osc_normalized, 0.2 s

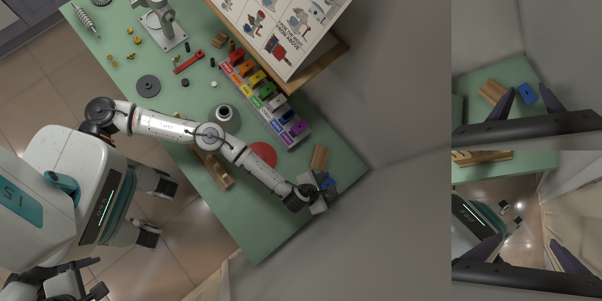R 250 -170 328, 0 0 -100, 64 -77 0, 128. L 782 298 28, 53 43 -73, 63 -78 0, 65. Camera 472 70 1063, -7 22 -97, 95 31 0

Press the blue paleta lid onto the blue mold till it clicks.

[0.000, 0.000, 0.000, 0.000, 0.000, 0.000, -1.00, 0.000, -0.001, -0.041, 0.000, 0.000, 0.000, -0.02]
